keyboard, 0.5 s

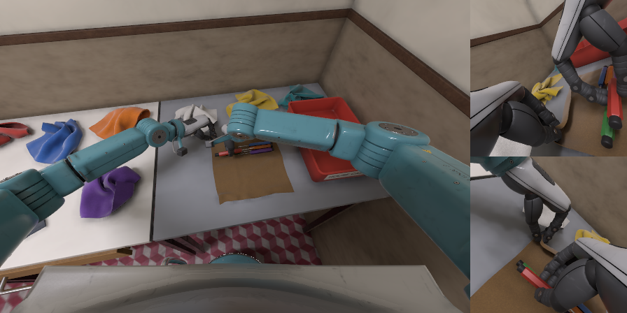R -18 513 353, 0 99 -17, -22 16 96, 11, tips 15 34 124, 21 60 125, 4 61 125. L -85 526 425, 39 91 13, -54 34 -77, 0, tips 15 -39 125, 21 -52 126, 5 -49 126. Base. Head 0 57. Camera 555, 0 84 54, 100 0 0

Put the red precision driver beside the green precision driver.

R> a7 r1 w16 k3 e2 l1 x11
